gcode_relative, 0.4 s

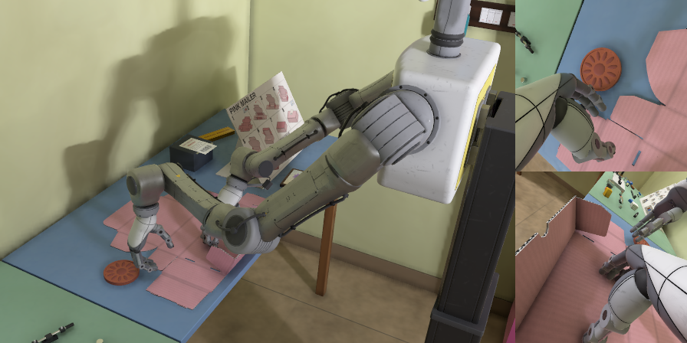R 567 1 16, 2 1 -100, 17 99 1, 95, tips 9 -6 134, 25 106 136, 7 105 134, -11 108 131. L 648 211 60, -35 -45 -82, -36 -75 56, 52, tips 13 -17 134, 25 -85 135, 6 -85 135, -11 -86 131. Base. Camera -143 1184 1051, 39 -77 -51, -88 -48 3

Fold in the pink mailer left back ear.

T1 G91 G1 X0.0 Y0.0 Z0.0 A0.0 B0.0 C0.0 S94.8
T2 G91 G1 X-8.5 Y-0.6 Z-18.8 A0.0 B0.0 C0.0 S52.0
